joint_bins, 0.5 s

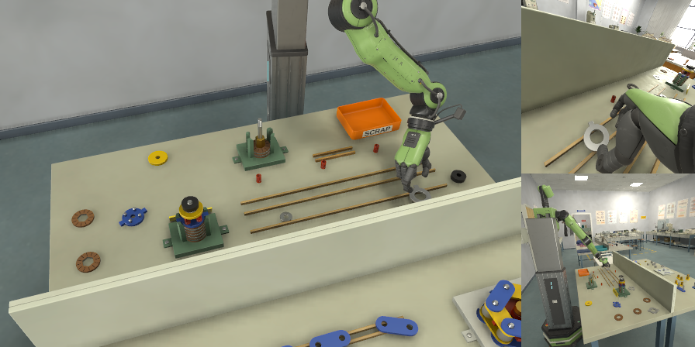R joints -22 37 68 -66 150, 173 -584 849, 23 -23 -95, -72 -70 0, 36, tips 15 12 113, 15 82 114, 7 43 74, -10 40 66. Torso joints 939. Base. Camera -257 -1387 1749, 3 69 -72, 100 -5 -1

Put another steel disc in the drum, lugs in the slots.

182 116 58 120 149 97 128 128 128 128 128 128 128 128 128 128 128 128 128 128 128 128
